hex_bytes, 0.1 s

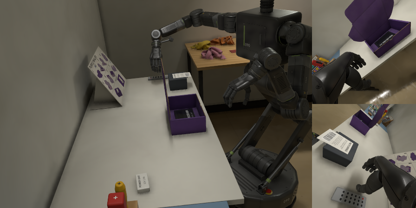R -39 649 1793, 0 100 0, -11 0 -99, 57, tips 15 11 125, 21 83 126, 4 83 126, -13 84 121, -26 83 111. L 290 572 1079, -5 100 0, 100 5 -5, 50, tips 14 -14 124, 21 -79 125, 4 -79 125, -13 -80 121, -27 -82 110. Base. Camera 1546, -4 45 89, 100 10 0

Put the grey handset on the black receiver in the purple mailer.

7AE71984E8007FE7AC647800800800800800800800800800800800800800800800800800800800800800795800800800800800800800800800800800800800800800800800800
